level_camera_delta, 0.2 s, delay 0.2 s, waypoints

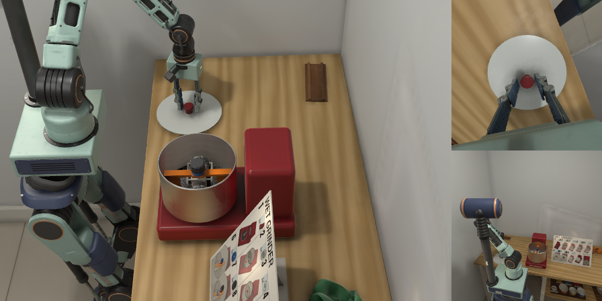R -158 1411 1623, 0 100 0, -97 0 25, 42. Base. Camera 1453, -2 71 71, 100 3 0

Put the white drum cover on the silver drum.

R499500499500500500458 B500499500
